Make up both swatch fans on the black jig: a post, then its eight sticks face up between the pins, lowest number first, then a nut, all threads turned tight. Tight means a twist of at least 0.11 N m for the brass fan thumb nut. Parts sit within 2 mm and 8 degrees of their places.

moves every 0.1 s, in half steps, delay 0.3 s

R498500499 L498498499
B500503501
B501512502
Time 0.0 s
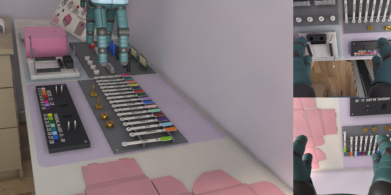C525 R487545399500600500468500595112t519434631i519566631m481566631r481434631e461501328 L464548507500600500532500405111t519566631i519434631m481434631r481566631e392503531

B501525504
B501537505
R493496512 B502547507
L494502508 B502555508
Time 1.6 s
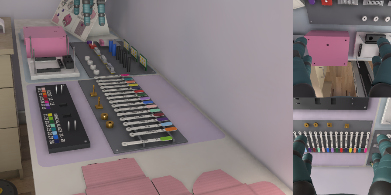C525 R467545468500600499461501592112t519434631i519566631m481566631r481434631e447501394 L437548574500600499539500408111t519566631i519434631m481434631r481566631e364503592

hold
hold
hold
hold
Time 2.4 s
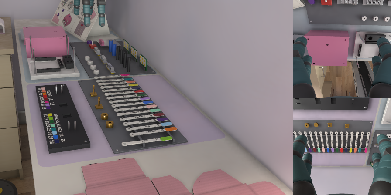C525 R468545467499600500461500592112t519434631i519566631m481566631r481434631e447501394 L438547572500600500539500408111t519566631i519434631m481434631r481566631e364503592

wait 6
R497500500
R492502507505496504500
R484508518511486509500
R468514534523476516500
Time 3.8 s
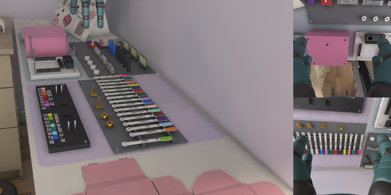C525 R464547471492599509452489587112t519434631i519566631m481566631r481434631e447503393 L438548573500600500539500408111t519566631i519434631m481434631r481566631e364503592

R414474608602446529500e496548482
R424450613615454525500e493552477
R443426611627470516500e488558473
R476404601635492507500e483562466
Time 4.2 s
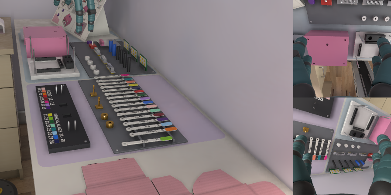C525 R451547487468586540435449557112t519434631i519566631m481566631r481434631e447509391 L438547573500600500539500408111t519566631i519434631m481434631r481566631e364503592

R520396585633518496500e479566463
R570402560624548485500e474564465
R620422531603578479500e470560461
R661442500575604483500e469548462
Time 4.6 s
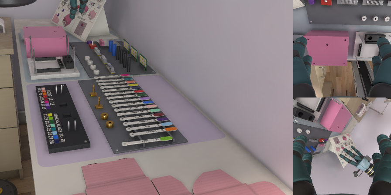C525 R444534505456540581436423503112t519434631i519566631m481566631r481434631e446517387 L438547573500600500539500408111t519566631i519434631m481434631r481566631e364503592

R678460475544616496500
R666472461515614517500e484520482
R631486453491598537500e493502492
R586510453472580552500e502490501
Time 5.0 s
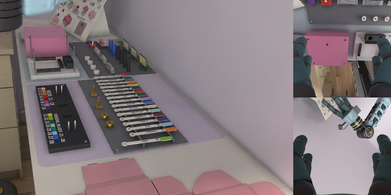C525 R466521509500497600429430498112t519434631i519566631m481566631r481434631e441525381 L438548573500600500539500408111t519566631i519434631m481434631r481566631e364503592

R536544452452560561500e505484504
R492580443434542565500e505484504
R457610425415526563500e503488500
R433626401403510556500e498490496
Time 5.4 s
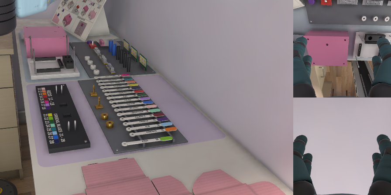C525 R485520502546510588454418534112t519434631i519566631m481566631r481434631e441524380 L438547573500600500539500408111t519566631i519434631m481434631r481566631e364503592

R419626380395496549500e497496495
R410614365396484545500e495500493
R407594360401476542500e495502493
R404572363409468541500e495502493
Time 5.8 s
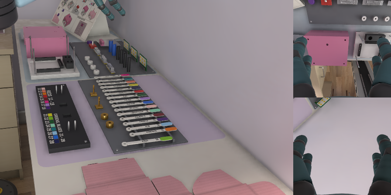C525 R476542486542567561483439578112t519434631i519566631m481566631r481434631e440522379 L438547573500600500539500408111t519566631i519434631m481434631r481566631e364503592

R406550370419464538500e497502498
R415532382430464537500e499502502
R425516398441466533500e500504500
R437506415452470528500e502504504
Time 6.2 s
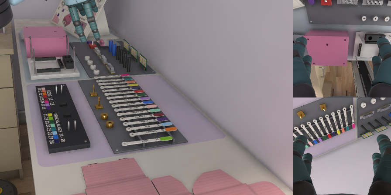C525 R464553466522593531479473594112t519434631i519566631m481566631r481434631e438522377 L438547572500600500539500408111t519566631i519434631m481434631r481566631e364503592

R452500434464476523500
R468498454475484516500
R481498472485490509500
hold
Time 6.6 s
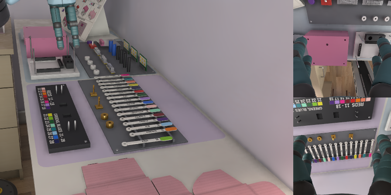C525 R453556452504600506465495594112t519434631i519566631m481566631r481434631e438523376 L438547573500600500539500408111t519566631i519434631m481434631r481566631e364503592

hold
hold
hold
hold
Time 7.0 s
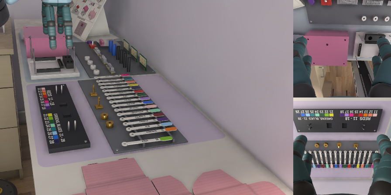C525 R451556448500600500461500592112t519434631i519566631m481566631r481434631e438523376 L438547572500600500539500408111t519566631i519434631m481434631r481566631e364503592

hold
hold
R496498499
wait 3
R504506501t500503500i500497500m500497500r500503500
R510514503t500512500i500488500m500488500r500512500
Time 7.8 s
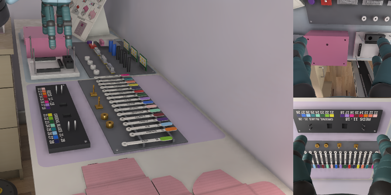C525 R451555448500600500461500592112t519434631i519566631m481566631r481434631e438523376 L438547572500600500539500408111t519566631i519434631m481434631r481566631e364503592

R521526506500502500500t500512500
R531538509t500511500i500489500m500489500r500511500
R543552511t500511500i500489500m500489500r500511500
R553564514500502500500t500511497i500489499m500489499r500511499
R560574514498504499500t500511491i500489494m500489494r500511494
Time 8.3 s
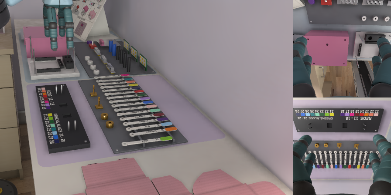C525 R453558449500600500462500592094t519445631i519556631m481556631r481444631e438524377 L438547572500600500539500408111t519566631i519434631m481434631r481566631e364503592

R566580516t500515484i500489487m500489487r500511487
R568586518500504497500t500515484i500484483m500484483r500516483
R570590517501504498500t500512488i500486485m500486485r500514485
R567590515501504498500t500509492i500489489m500489489r500511489
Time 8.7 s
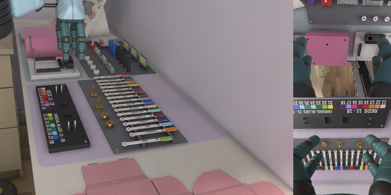C525 R461568451499600500463500593067t519460626i519543629m481543629r481457629e440528380 L438547572500600500539500408111t519566631i519434631m481434631r481566631e364503592

R564590515501504498500t500508496i500492493m500491493r500509493
R557584515500504497500t500509498i500492496m500492496r500508496
R548580513501504496500t500506499i500491498m500491498r500509498
R538570510t500505500m500494499r500506499
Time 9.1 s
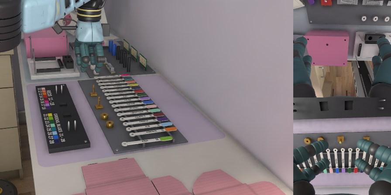C525 R472582454499600500465500594036t519475610i519527612m481527612r481473612e442533385 L438547573500600500539500408111t519566631i519434631m481434631r481566631e364503592

R528560507t500504499i500494499m500494499r500506499
R516544502501502498500t500500499i500499499m500499499r500501499
R507530501t500504497i500493496m500493496r500507496
R501518498t500502500i500497500m500497500r500503500
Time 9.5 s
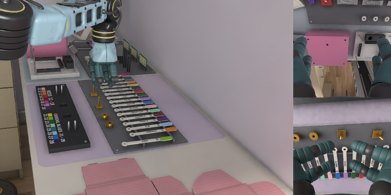C525 R480594456499600500467500594019t519483609i519518609m481518609r481482609e443538390 L438547573500600500539500408111t519566631i519434631m481434631r481566631e364503592

Rt500505498i500493496m500493496r500507496
Rt500508495i500488492m500488492r500512492
Rt500499502i500501502m500501502r500499502
hold
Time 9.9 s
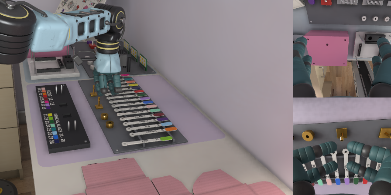C525 R482599456500600500467500595011t519486608i519514608m481514608r481486608e443539390 L438547573500600500539500408111t519566631i519434631m481434631r481566631e364503592

Rt500495504
hold
R497502500500496500500
R496508502498492499500i500501500
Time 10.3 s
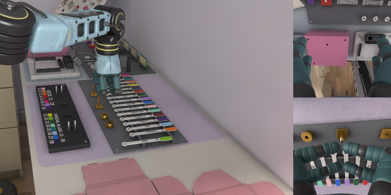C525 R482600456500600500468500595008t519487609i519512608m481512608r481488608e443539390 L438547573500600500539500408111t519566631i519434631m481434631r481566631e364503592

R496518502498490499500
R497526500
R498528499
R498524499
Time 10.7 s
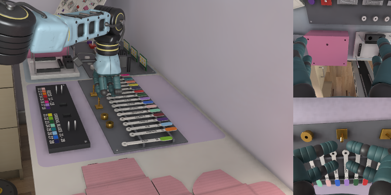C525 R482600457500600500465500594012t519486609i519514609m481514609r481486609e443539391 L438547573500600500539500408111t519566631i519434631m481434631r481566631e364503592

R497516500
Rt500505500i500495500m500495500r500505500
hold
R498500499t500505500i500495500m500495500r500505500
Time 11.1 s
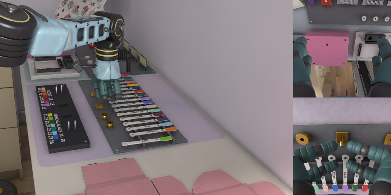C525 R482605456500600499463501593012t519486609i519514609m481514609r481486609e442541391 L438547573500600500539500408111t519566631i519434631m481434631r481566631e364503592

Rt500505500i500495500m500495500r500505500
R498498499t500501500i500499500m500495500r500505500
R488488499t500501499i500498499m500499499r500501499
R472476496t500501498i500498497m500499498r500501498
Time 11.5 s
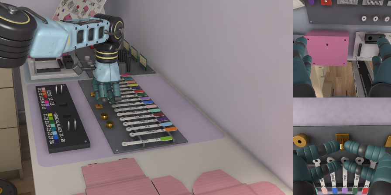C525 R482605457500600499463501593003t519491609i519510609m481509609r481491609e442541391 L438547573500600500539500408111t519566631i519434631m481434631r481566631e364503592

R432458492t500503498i500496497m500498498r500502498
R395446488i500496498e480474448
R374448485
R374460485
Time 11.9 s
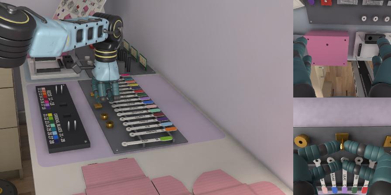C525 R479603456500600499463501593001t519492609i519509609m481507609r481493609e442540389 L438548573499600500539500408111t519566631i519434631m481434631r481566631e364503592

R407490488500498503500
R445518492
R475534496
R490534500
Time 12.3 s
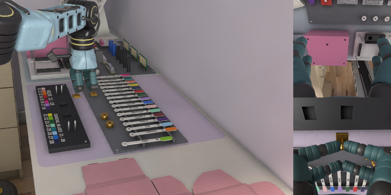C525 R462596454501600500463501593000t519492609i519509609m481507609r481493609e438536381 L437547572500600500539500408111t519566631i519434631m481434631r481566631e364503592

R496524499
hold
hold
hold
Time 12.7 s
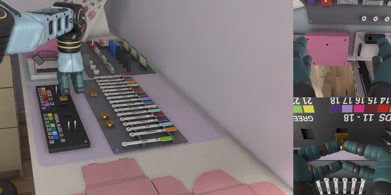C525 R457601453500600500462500593000t519492609i519509609m481507609r481493609e437538380 L438548573499600500539500408111t519566631i519434631m481434631r481566631e364503592

hold
R500502500
R504502501
R504504501
hold
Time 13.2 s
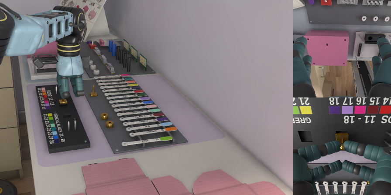C525 R457602453500600500462500593000t519492609i519509609m481507609r481493609e437538380 L438547573500600500539500408111t519566631i519434631m481434631r481566631e364503592

R500504500
R498506499
R497506500
R498506499
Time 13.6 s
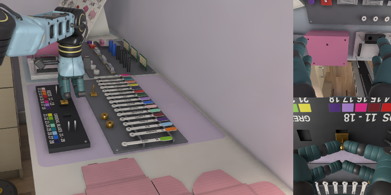C525 R458602454500600500462500593000t519492609i519509609m481507609r481493609e437538381 L438547573500600500539500408111t519566631i519434631m481434631r481566631e364503592

R498506499
R498508499
hold
Rt500501499i500497498
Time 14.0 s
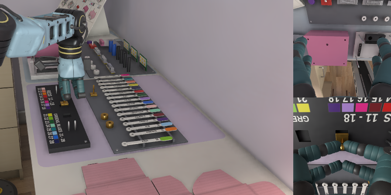C525 R458603454500600500462500593000t519492609i519509609m481507609r481493609e437539381 L438547573500600500539500408111t519566631i519434631m481434631r481566631e364503592

R500504500t500501500i500499500m500499500r500501500
Rt500498500i500503500m500503500r500497500
Rt500494501i500506501m500506500r500494500
hold
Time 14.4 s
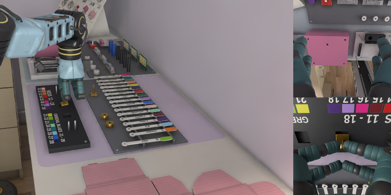C525 R458604454500600500462500593000t519493608i519507608m481507609r481493609e437539381 L437547573500600500539500408111t519566631i519434631m481434631r481566631e364503592

hold
hold
hold
hold
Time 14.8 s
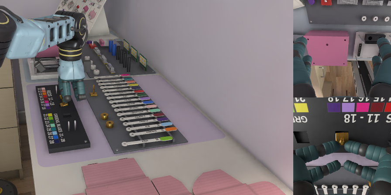C525 R458605454500600500462500593009t519488609i519512609m481512609r481488609e437539381 L438547573500600500539500408111t519566631i519434631m481434631r481566631e364503592

hold
R517484498
R544470496
R593460492
R634462489
R666472486
